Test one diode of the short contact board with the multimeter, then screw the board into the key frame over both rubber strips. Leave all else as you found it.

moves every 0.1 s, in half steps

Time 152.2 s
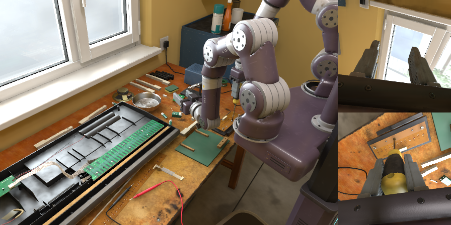C534 R584655515500600500414500449033e607535495 L519653511457505590410500457051e545582457

R501504498500612500500
R501504498501612503500
R501504498501614503500
R500504500499614502500
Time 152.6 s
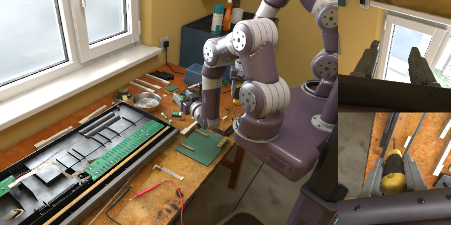C534 R584655515501600500403500526033e607535494 L519653511457505590410500457051e545582457

R500504500499612502500
R501504498501612503500
R501504498502612501500
R501504498502612501500
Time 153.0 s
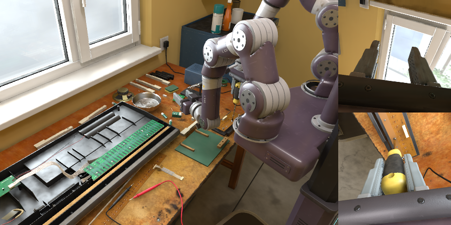C534 R584655515500600500451500587033e607535495 L519653511457505590410500457051e545582457

R503502499499604502500
R501494498499556502500
R501486498500500500500
R499486497502444501500
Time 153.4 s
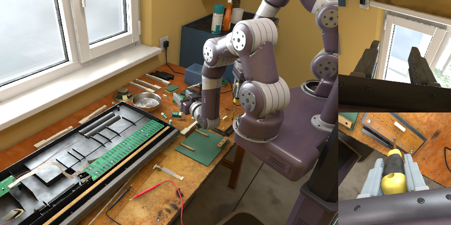C534 R584654515500600500489500599033e608535494 L519653511457505590410500457051e545582457

R499492497500406500500
R501498498500390500500
R501498498500386500500
R501498498500386500500
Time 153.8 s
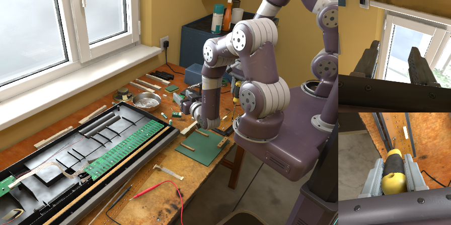C534 R583653515500600500425500566033e608534494 L519653511457505590410500457051e545582457

R502498496500386500500
R502498496500386500500
R502498496500384500500
R501498498500384500500
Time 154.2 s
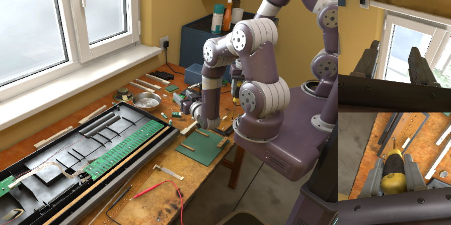C534 R583653514500600501401500489033e608534493 L519653511457505590410500457051e545582457

R503498499500384500500
R503498499500386500500
R503500499500386500500
R503500499500386500500
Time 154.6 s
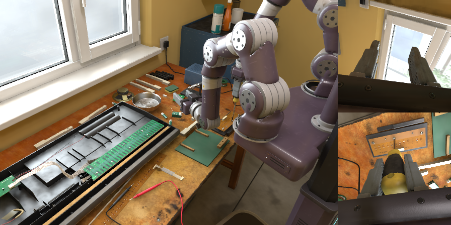C534 R584653514499600500441500419033e609534494 L519653511457505590410500457051e545582457

R503498499500384500500
R503498499500384500500
R503498499500386500500
R503498499502386501500
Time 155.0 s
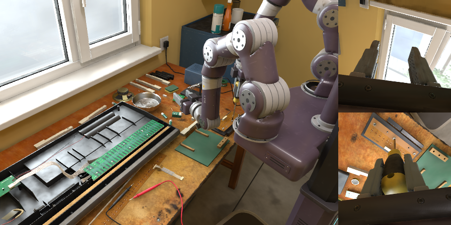C534 R584654514500600499520500402033e609534494 L519653511457505590410500457051e545582457

R501498498502384501500
R501498498500384500500
R501498498500386500500
R502498501502386501500
